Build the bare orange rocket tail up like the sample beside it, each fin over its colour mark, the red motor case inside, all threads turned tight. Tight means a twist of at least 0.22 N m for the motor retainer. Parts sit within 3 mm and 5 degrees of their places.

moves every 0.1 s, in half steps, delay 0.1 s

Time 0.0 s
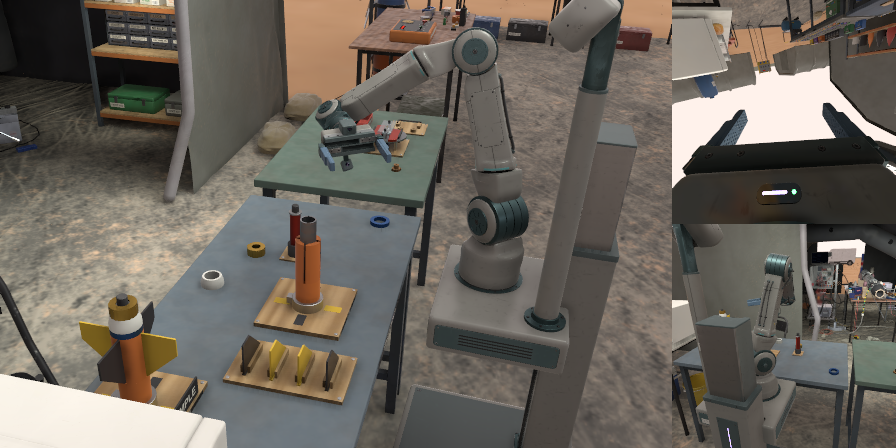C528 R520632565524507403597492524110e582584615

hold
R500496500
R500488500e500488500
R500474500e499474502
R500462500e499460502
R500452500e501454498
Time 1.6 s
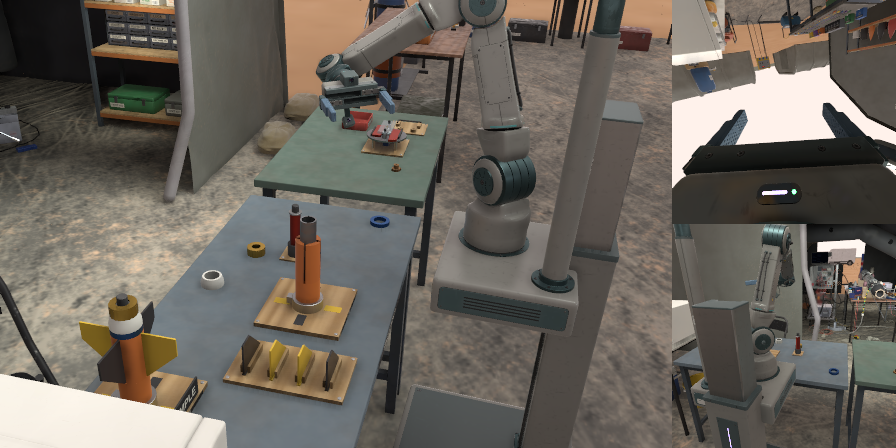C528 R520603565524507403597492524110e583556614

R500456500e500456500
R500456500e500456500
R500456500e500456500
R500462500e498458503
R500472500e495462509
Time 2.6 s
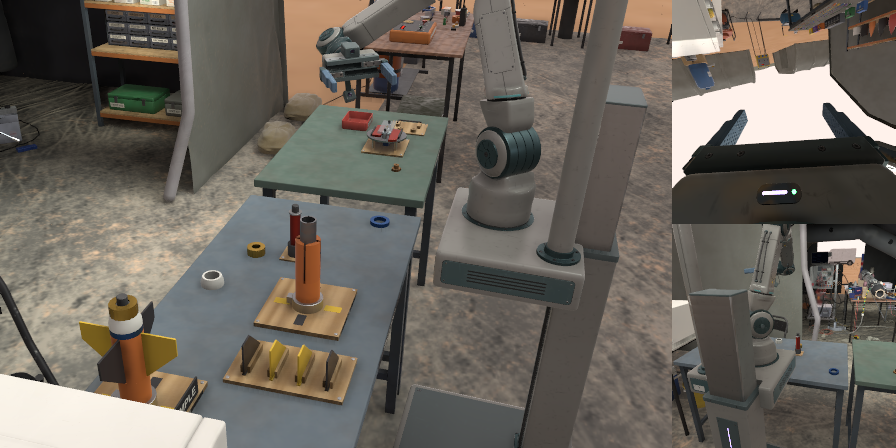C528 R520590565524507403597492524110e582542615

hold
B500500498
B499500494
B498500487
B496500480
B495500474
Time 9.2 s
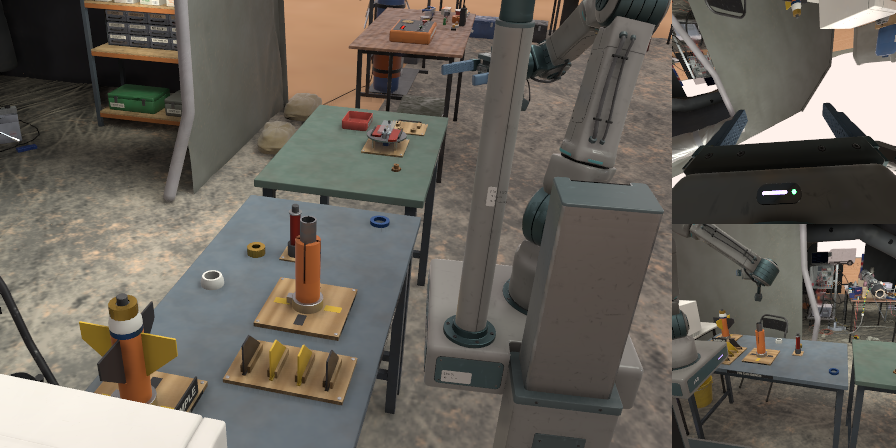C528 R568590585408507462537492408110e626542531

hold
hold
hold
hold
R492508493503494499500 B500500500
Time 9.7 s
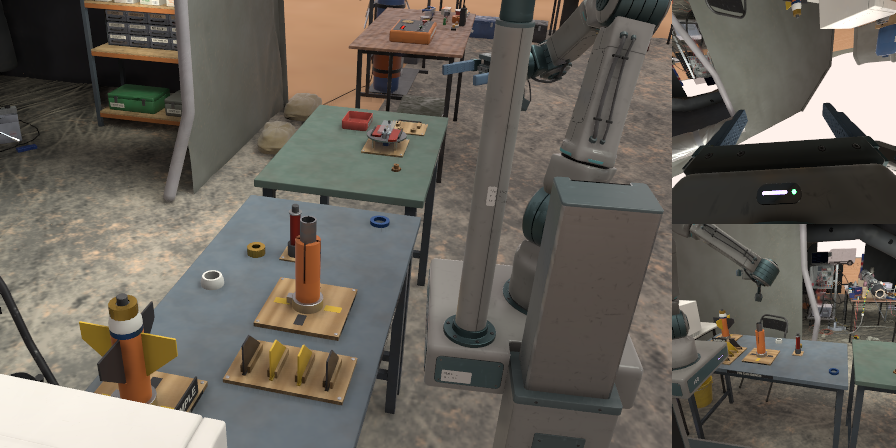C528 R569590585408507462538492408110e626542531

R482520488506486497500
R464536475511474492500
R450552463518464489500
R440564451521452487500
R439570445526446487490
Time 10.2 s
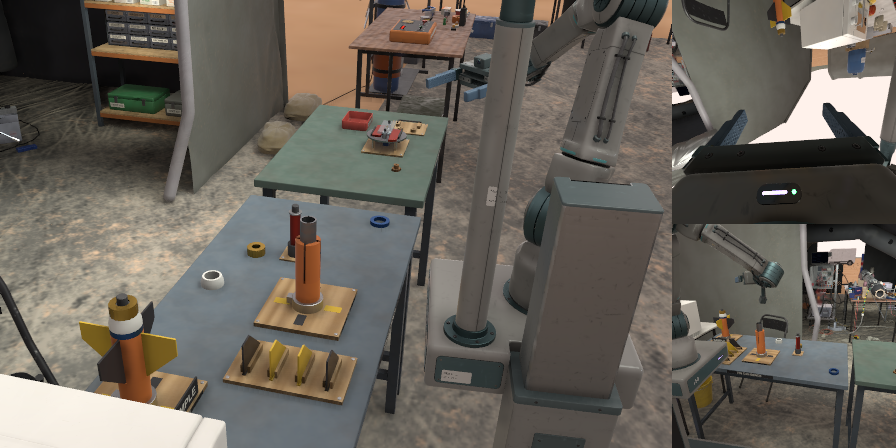C528 R561598578418516445555498417110e627544536

R441572442526442490500
R446570440525442491491
R452566439524440493500
R458564440526440494490
R464562441524440498500
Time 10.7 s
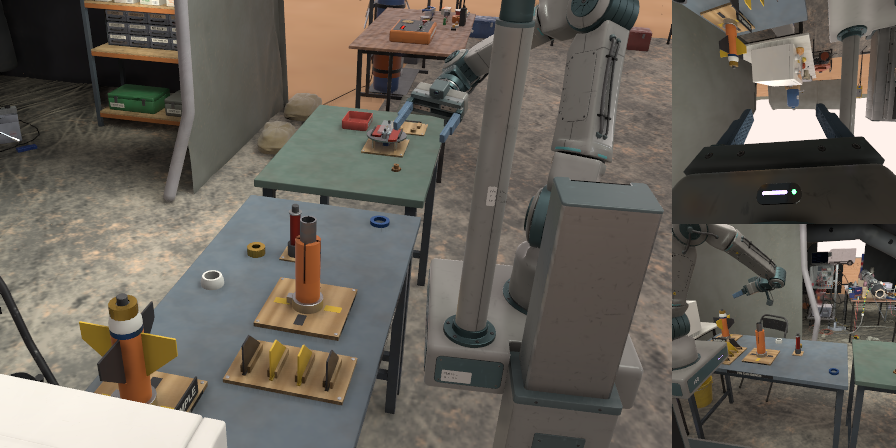C528 R547616563457536417590507457081e623550552

R469560444523440499491
R475560447522438501500
R476560448522438501491e439528544
R478558449520438502500
R481556453519438504491
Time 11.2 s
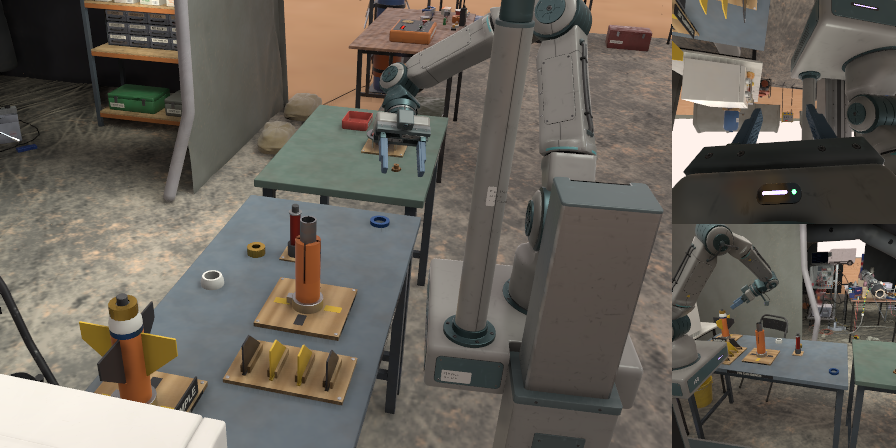C528 R540633548509555417598511518063e605558567

R483556456516438504500
R485554457516438504492
R486554460515436506500
R485552462513436505492
R481552464511436504500e413534504
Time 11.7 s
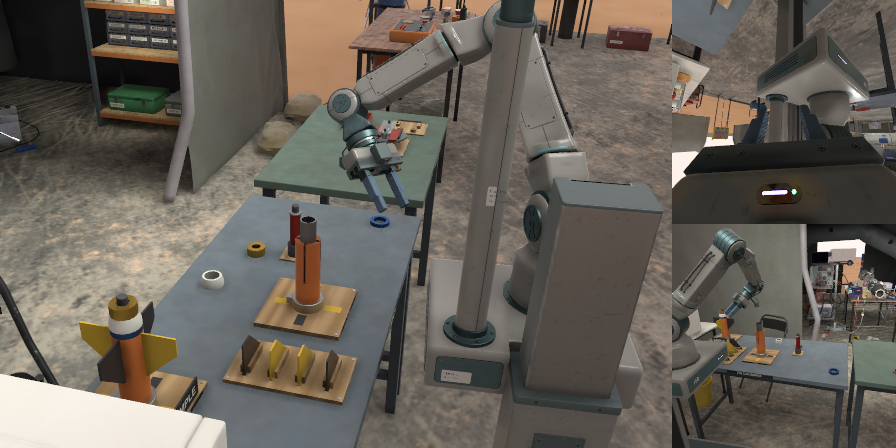C528 R536646538544565438576510564038e589563571

R480550466510436506495e414536498
R481550469509434505500e414534491
R481548469509436505500e412532481
R475548470507436504500e412534474
R474548469507436504500e413536467
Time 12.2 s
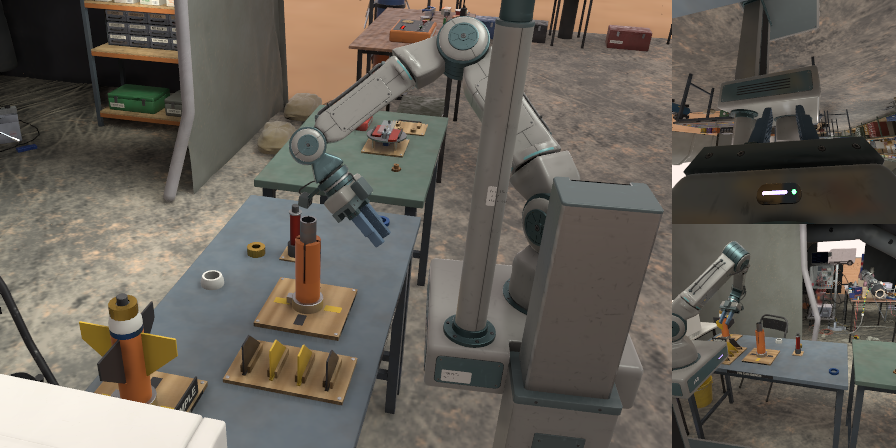C528 R531659530567571476528505596033e566572569

R471548470508434502500e414538461
R469548469506434501500
R467548468504436500500
R467548465504436500500
R465548464504434500500
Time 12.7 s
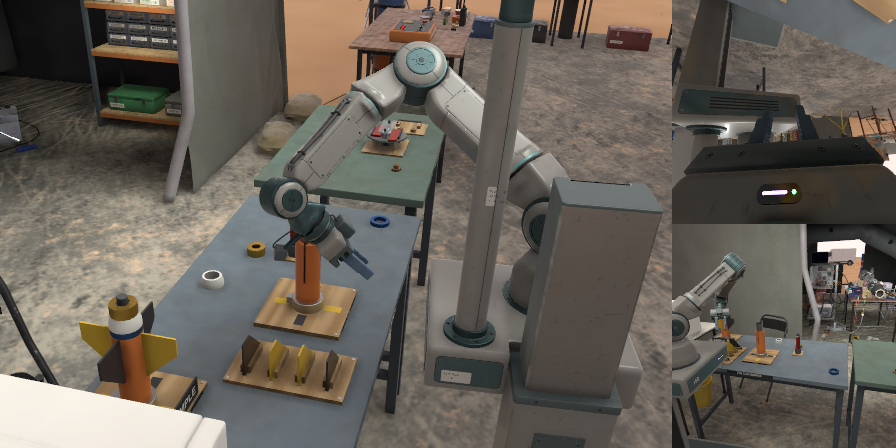C528 R523671522567571520471501596033e544582559

R461550462504434500500e432544437
R461550460505434498500e436548434
R460552457505436496500
R460554453505436496500e447532411
R460556453506438497500e454522401
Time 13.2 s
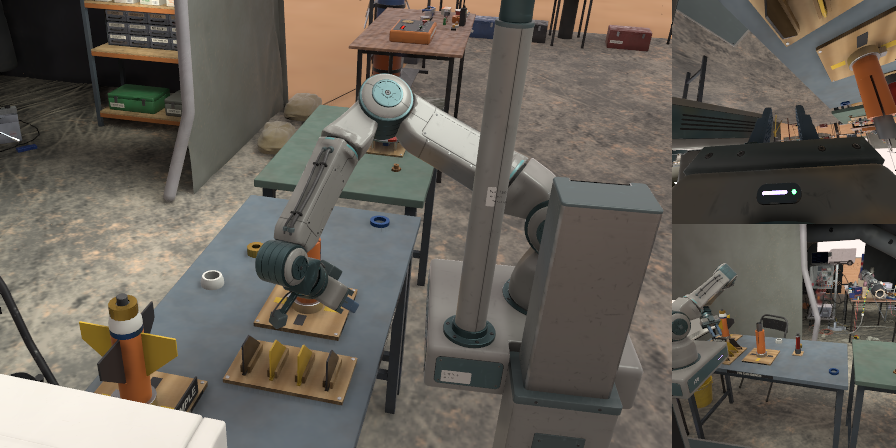C528 R512686511543568559420499560033e525595537

R465550455506442497500
R470544460505450496500
R480532470504464497500
R488522480503476499500
R494510490
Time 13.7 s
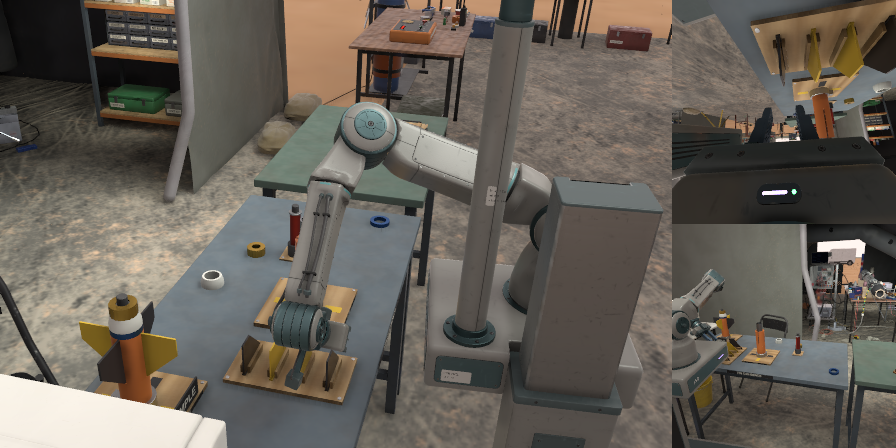C528 R505695502520564574404500526033e519600522

hold
hold
R502500501
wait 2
R501506503
R503514504
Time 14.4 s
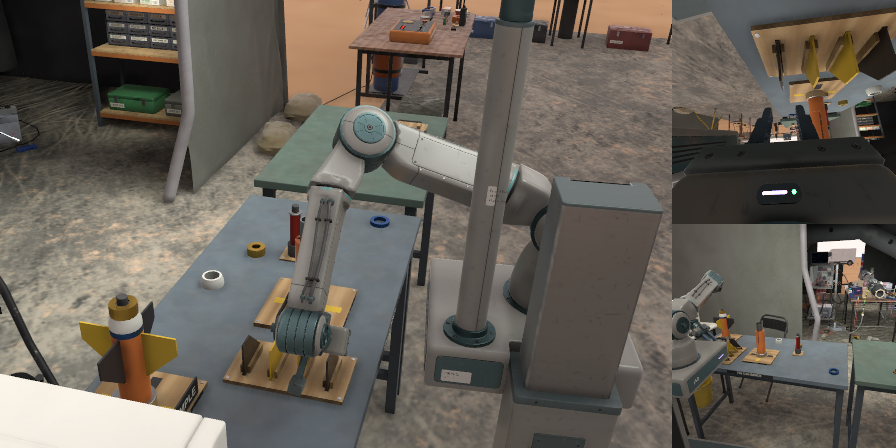C528 R505696501518564575403500524033e518601520

R502530508
R503542511498500499500
R506554515
R506562517e489546508
R506564517500498500500e489550508
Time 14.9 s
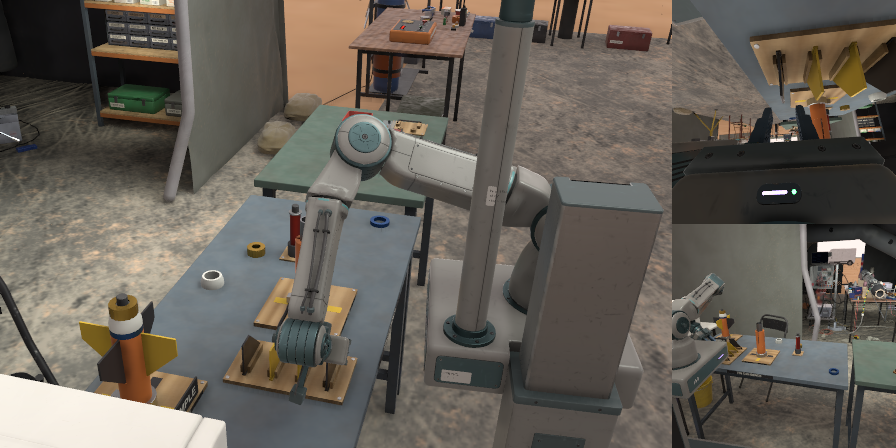C528 R506705504518565574403501524033e516606521

R505558516
R504544514
R503532511
R504520509
R503510504
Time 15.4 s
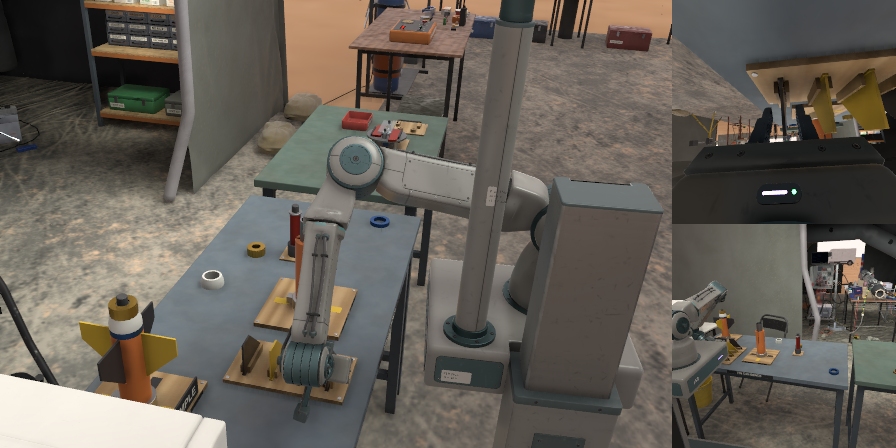C528 R507718507518564574403501523033e514616522

R502504501
hold
R500500500498500499467
hold
R500498500500500500500
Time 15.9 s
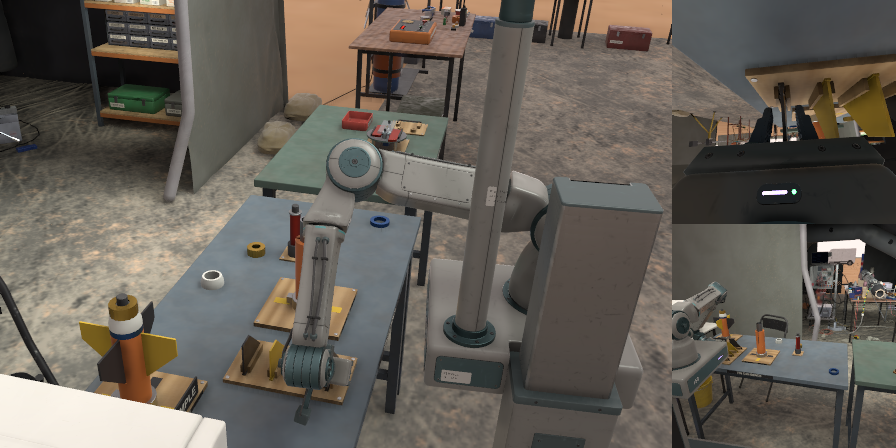C528 R507719508518565574403501523019e514617522

hold
hold
R502500501
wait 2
R500500500
hold
R500494500
R500486500
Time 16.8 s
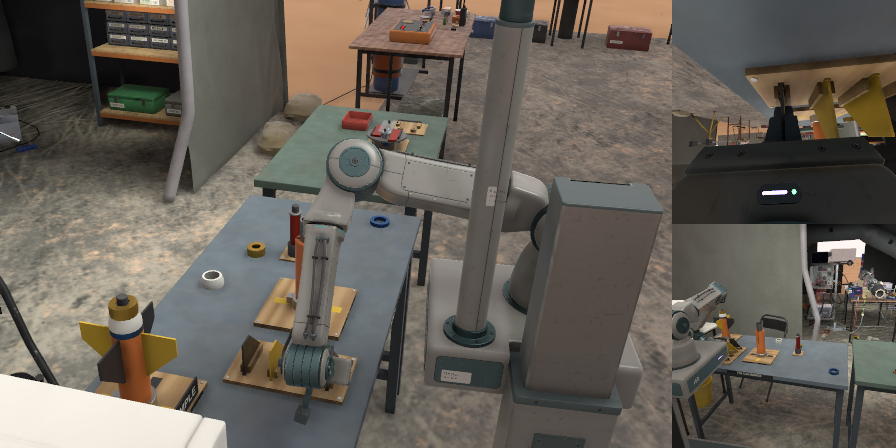C528 R507719508518565574403501523003e514617522

R500474500502504505500
R500464500501510510500
R498456503503518520500
R496452507506528531500
R496450511508534539500e515458515
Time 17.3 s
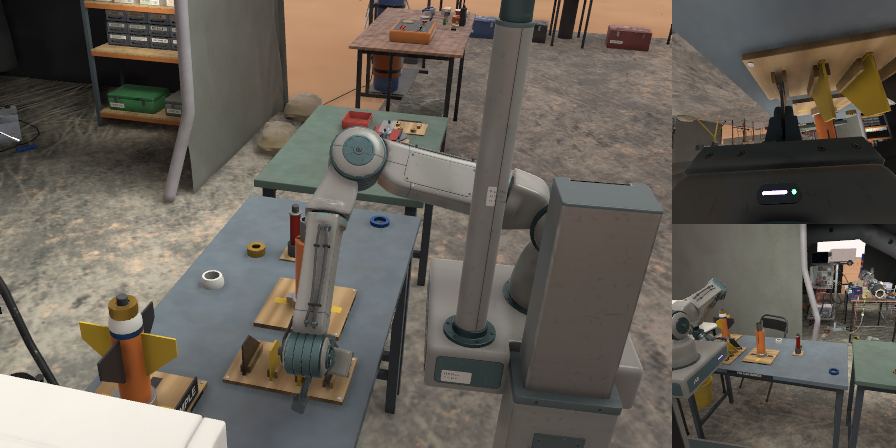C528 R507711509518566573405491531003e517608524

R494450515510540544500
R491450520509542546500
R489448524509544546500
R487444527509544546500
R486442533509544546500
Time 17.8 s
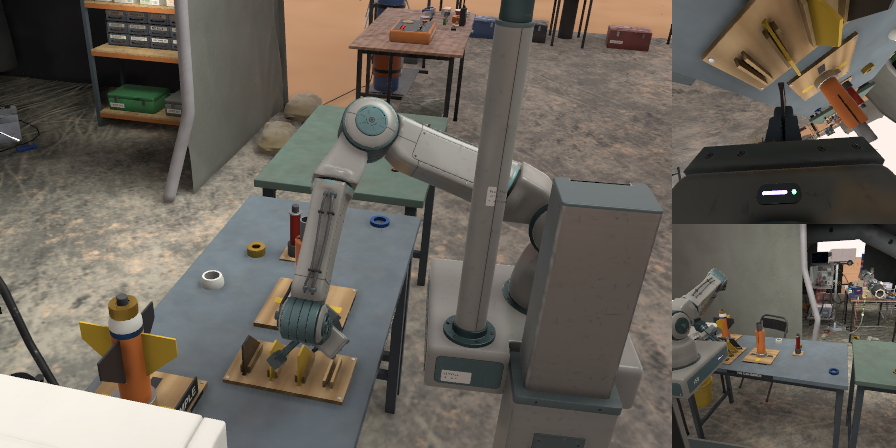C528 R504698513518567572433455559003e522595528

R486442538509544546500
R484442541509544546500e536448522
R481442542510544544500e536450522
R480440544510544544500e538450519
R481440547510544544500e540450515
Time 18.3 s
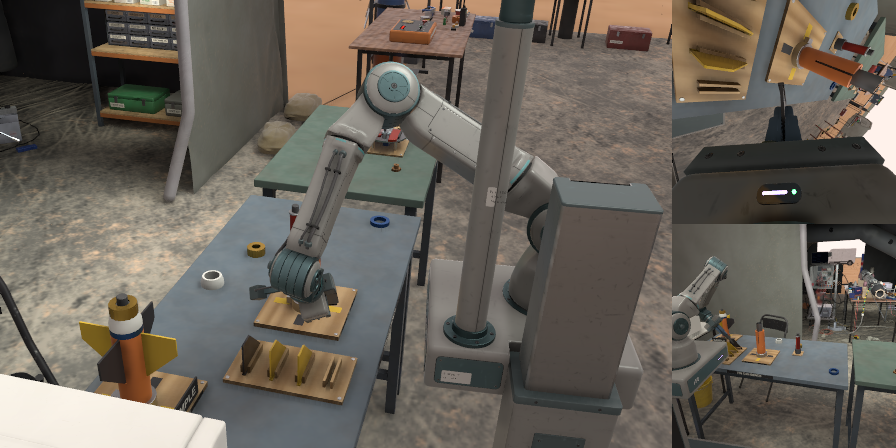C528 R500685522518569570478434572003e529584532

R482444549509544546500e540452515
R481446551509546546500e539456513
R479446550507546545500e537460512
R482450549508546543500e536466509
R483452550508546543500e533468507
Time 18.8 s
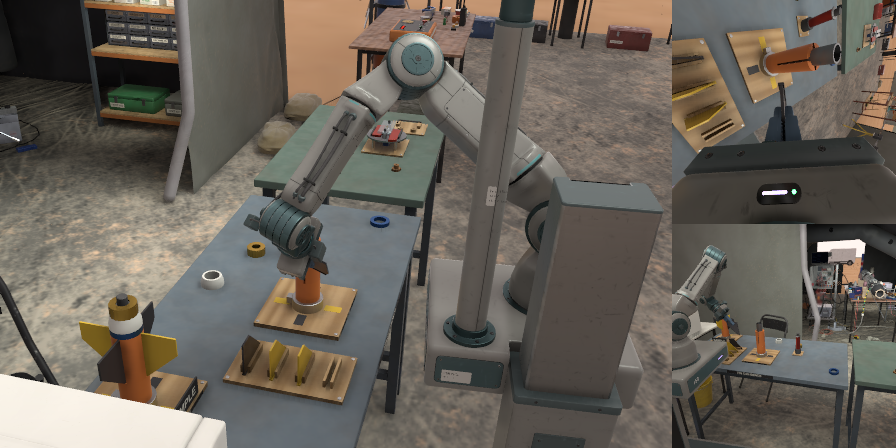C528 R495671534517572568534431564003e539572536

R484458549508546543500e529474505
R484460546508546543500e527476506
R485466544508546543500e522482505
R487470543508546543500
R490476543509546542500
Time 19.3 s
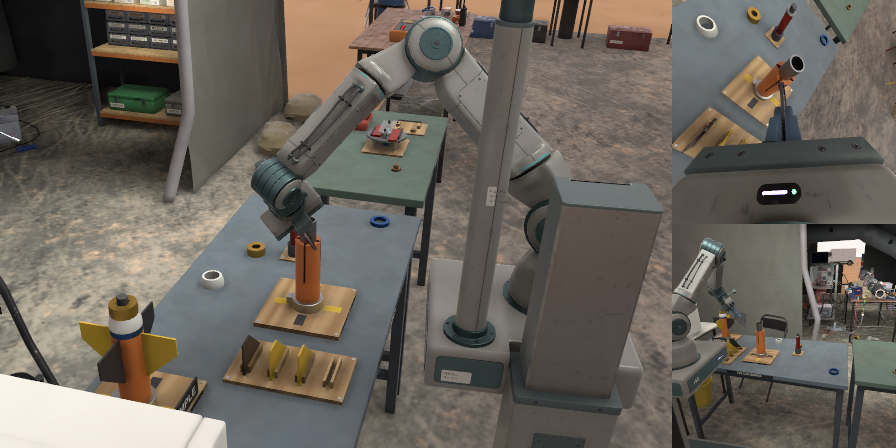C528 R491660546516574565579450536003e546565538

R493482537509546542500
R493490533507548541500
R495496529507546541500
R500506525506540535500
R501514519504532530500
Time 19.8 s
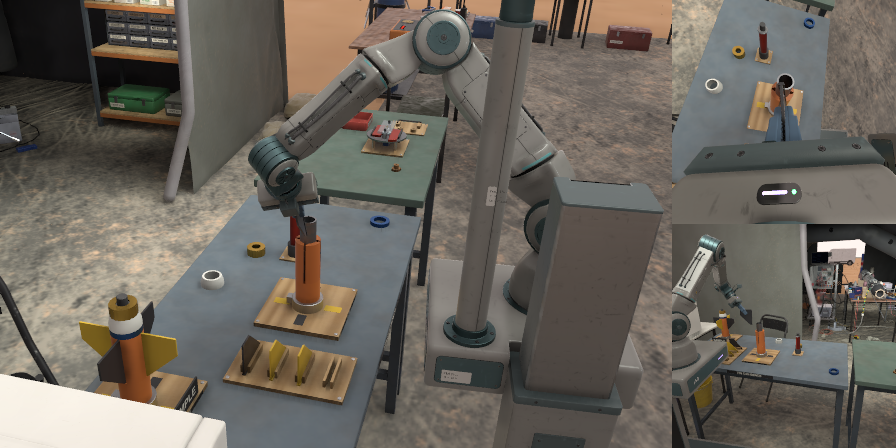C528 R488657556516575564598483496003e550563538

R501518514503522520500
R501518510503514511500
R501516503
R502512501
hold
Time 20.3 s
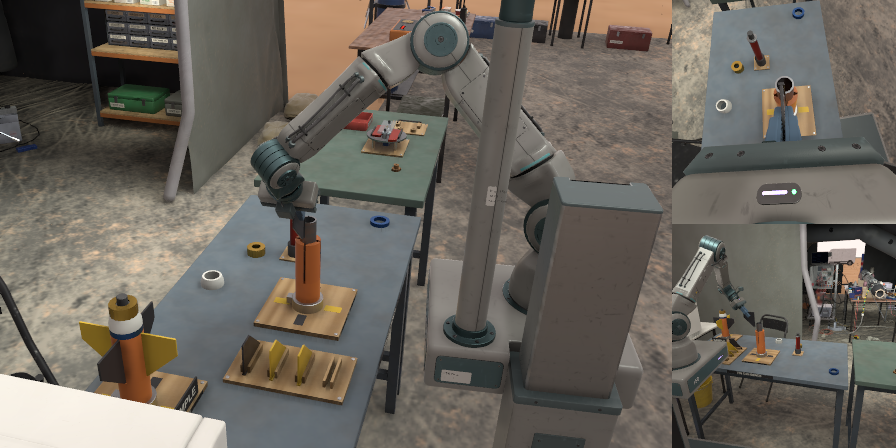C528 R489661559516576563597499478003e549564539

R502500501499500502500
hold
hold
R502508508501500498500
R506514515502500497500
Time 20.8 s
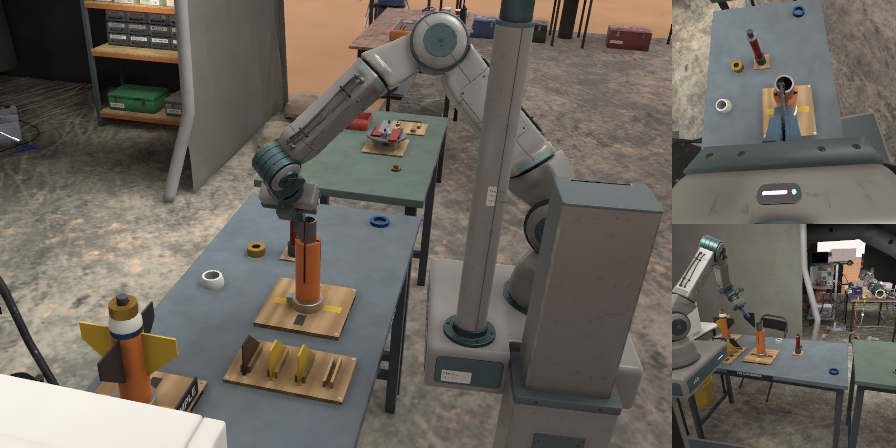C528 R489661559515576563597499478003e549564539

R504516514
R503514506
R503514504e494510510
R503512504
R501510503
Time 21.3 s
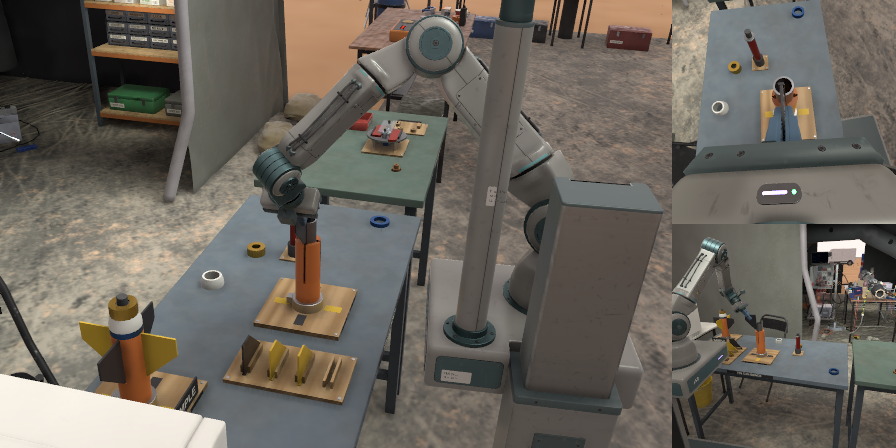C528 R490665562516576563597498478003e548566540

R502506501
R503504499
R504504500
R507504499
R510506499
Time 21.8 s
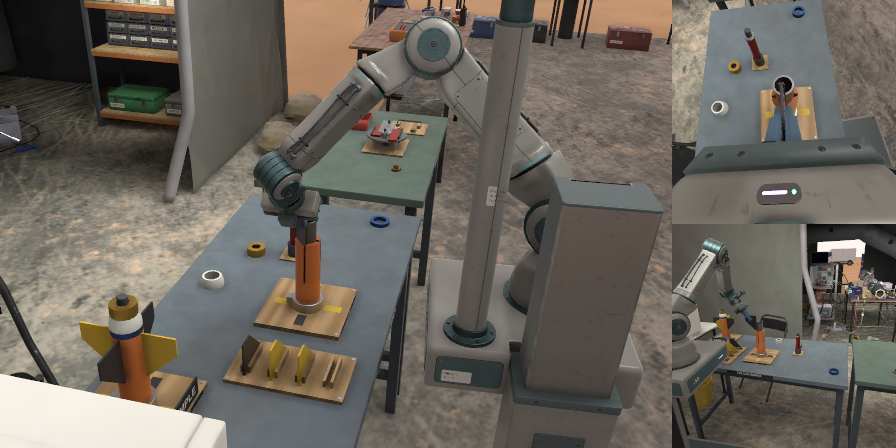C528 R490666562516575564597499478003e547566541

R512506500
R510502499501502498500
R503504499
R495508502
R495508502
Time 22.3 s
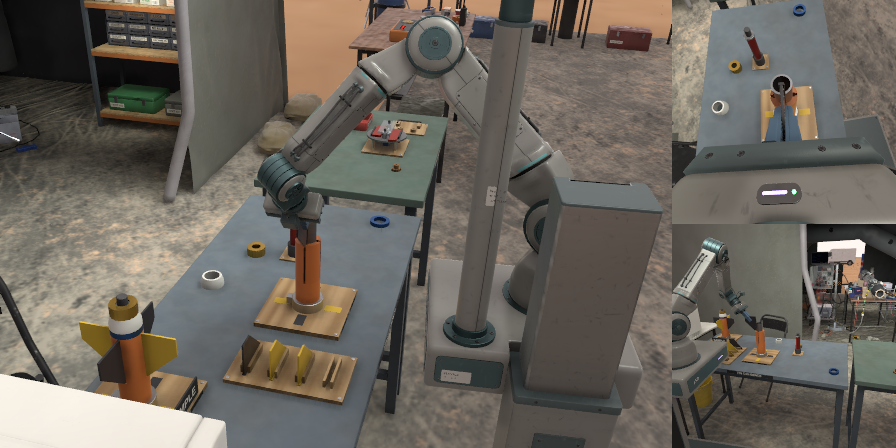C528 R490667562515575564597499478003e547567541

hold
R500500500
hold
hold
R500506500
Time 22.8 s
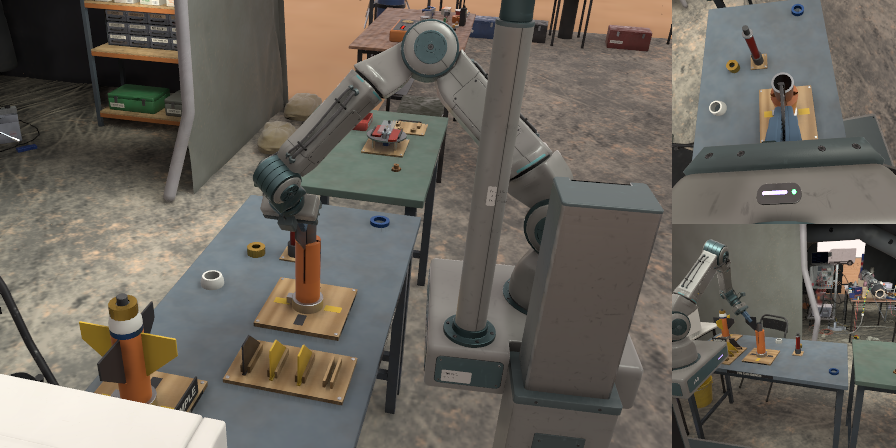C528 R490668562516575564597498477003e546567541

R500514500
R500528500
R500540500497500501500
R502556501
R503566499
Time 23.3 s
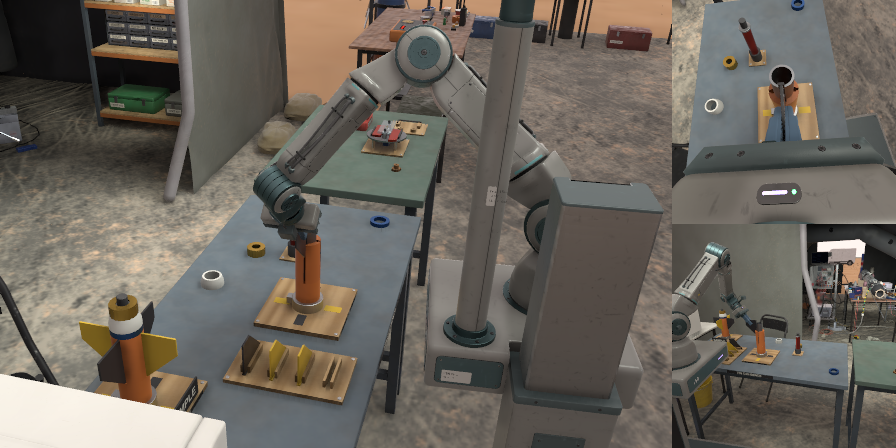C528 R490675562516576563597498477003e544570542

R501566498
R500560500e475538511
R500544500
R500530500
R501516498
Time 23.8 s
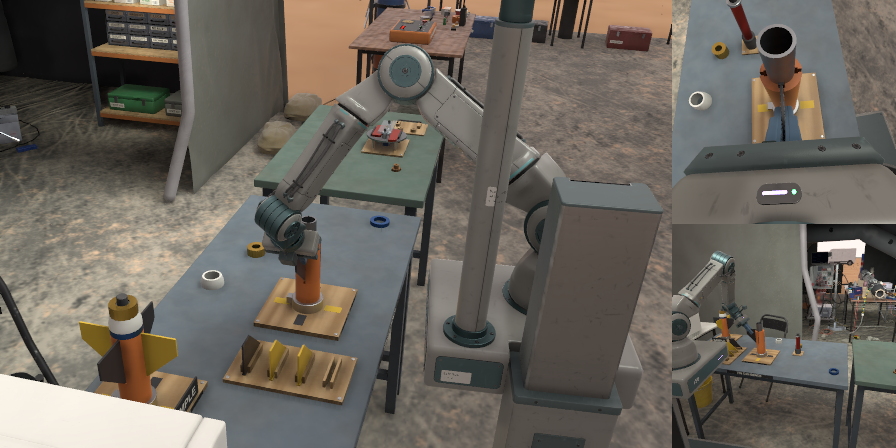C528 R490689562516576563597498477003e537579544

R501508498
hold
R500502500
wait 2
R500502500498500499529
hold
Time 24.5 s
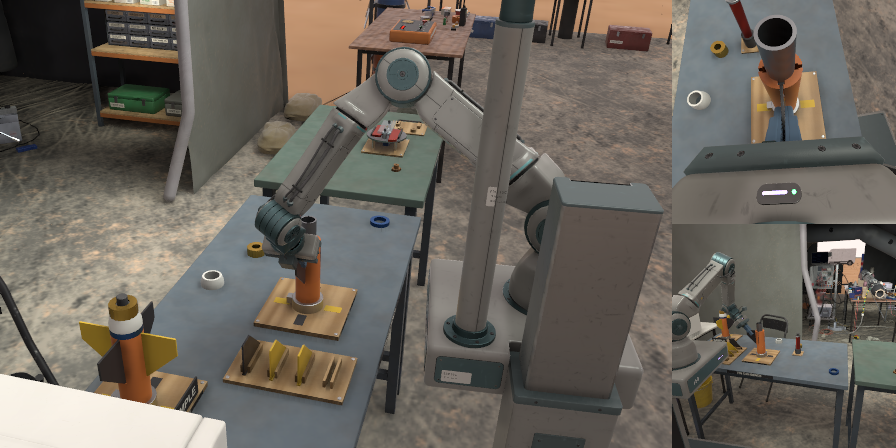C528 R490691561516576563597498477003e536580544

hold
hold
hold
hold
R500494496
R499486490
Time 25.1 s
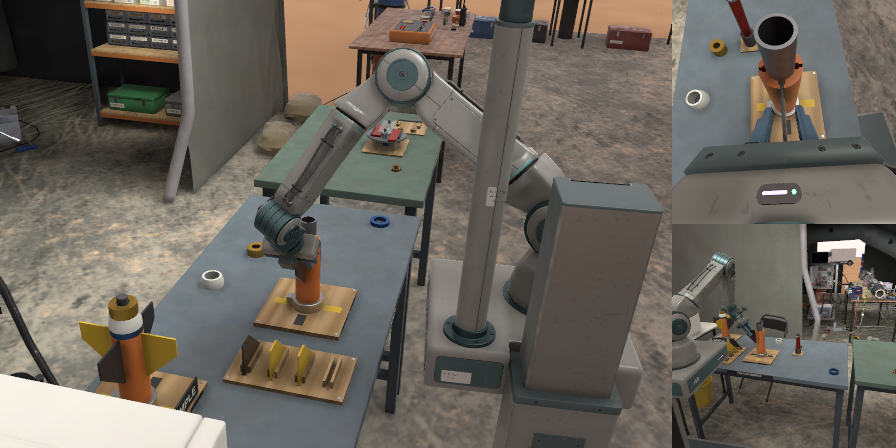C528 R490691561517576563597498477032e536580544

R496472479
R492462468500498500500
R492454461500492496500
R494452458500486488500
R496460461498476478500
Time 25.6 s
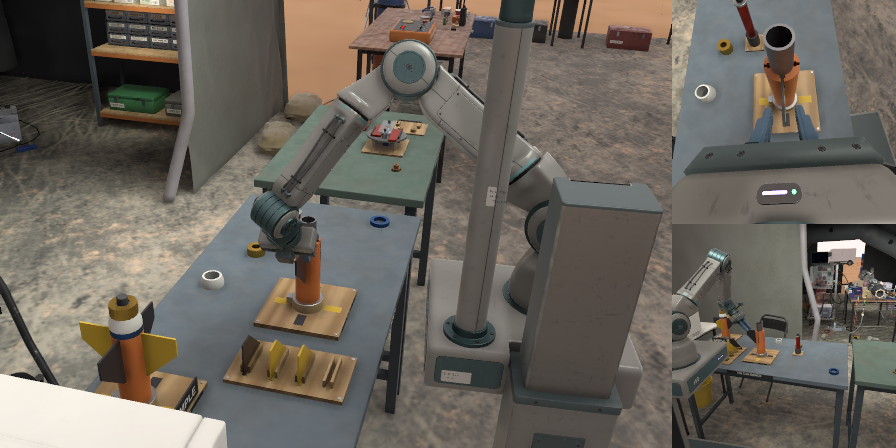C528 R488682555516576563598496481032e538576540

R497470464496468470500
R500484468495460463500
R500492468494454458500e490510494
R501500466495452456500e486514497
R500502463495454456500
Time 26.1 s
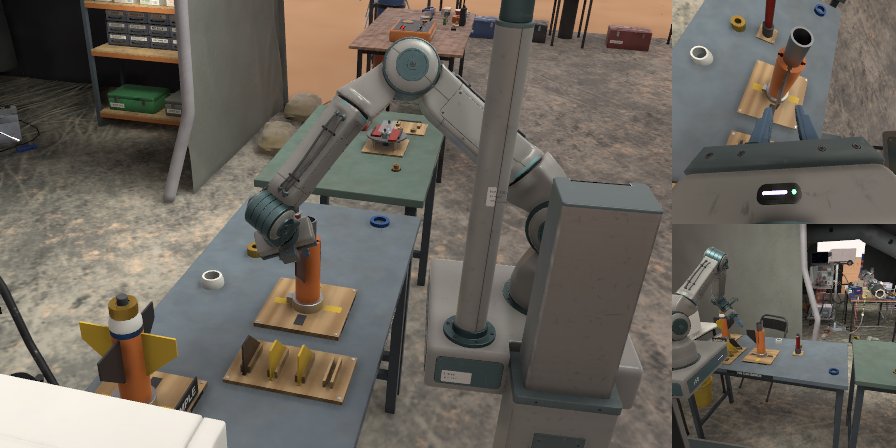C528 R488677546517573566593466514032e537575537

R501506462495454456500
R502508460493454455500
R502512460493454455500
R502514460493456455500
R503518458494456453500
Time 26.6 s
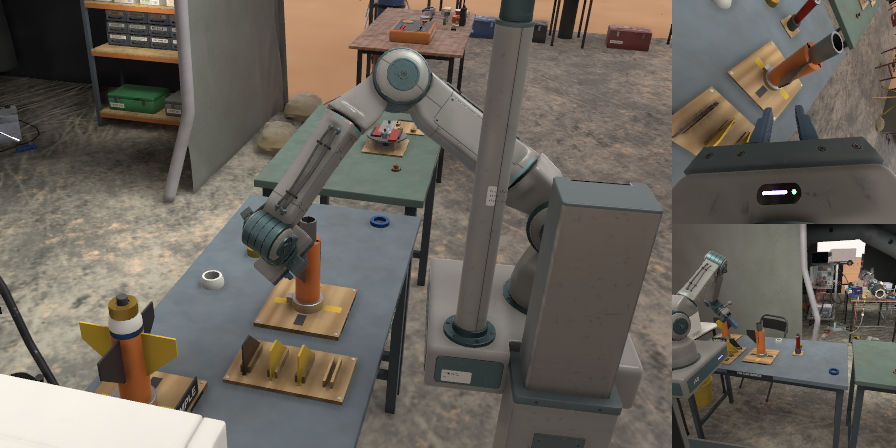C528 R488679536517570569560437549032e533579533

R501518457494456453500
R502520455494456453500
R502522455494458453500e475536484
R503526458494458453500
R502526460492458452500
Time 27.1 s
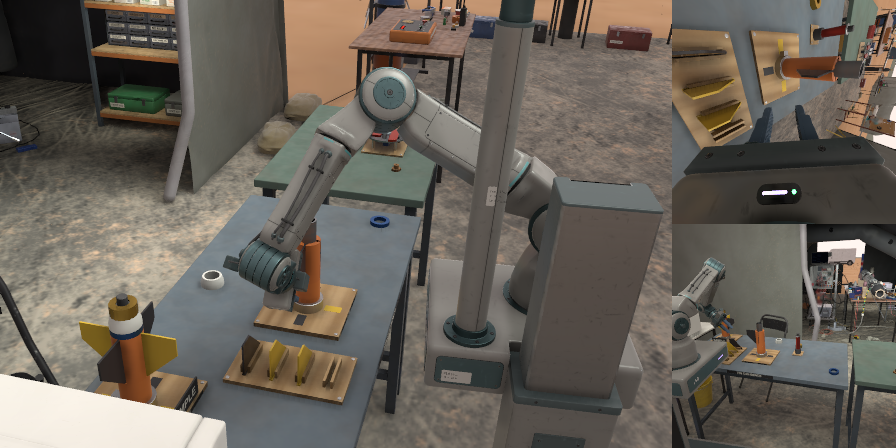C528 R489684524518566573508425566032e526586528

R502526460492458452500
R504528461492458452500
R504528463493460450500
R503528465493460450500
R502530467493460450500e480544482
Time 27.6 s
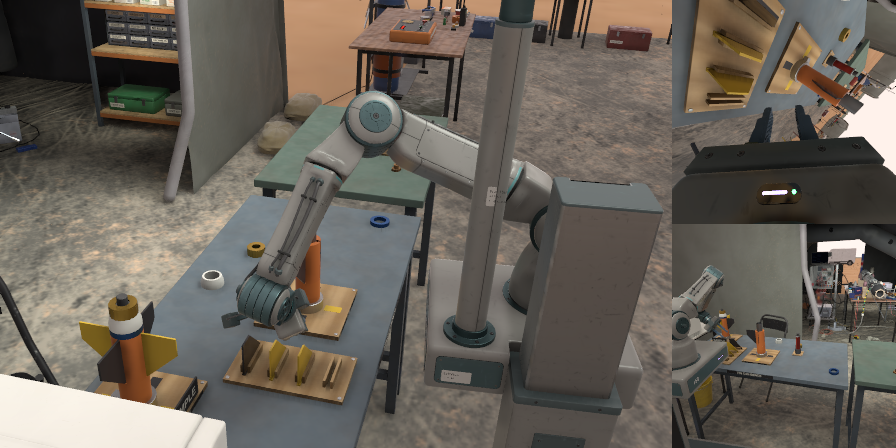C528 R489691515519562576453438563032e521595523

R503530470492460449500
R504530472493462448500e484534471
R503528474493462448500e488522459
R504530477493462450500
R504532484492464452500
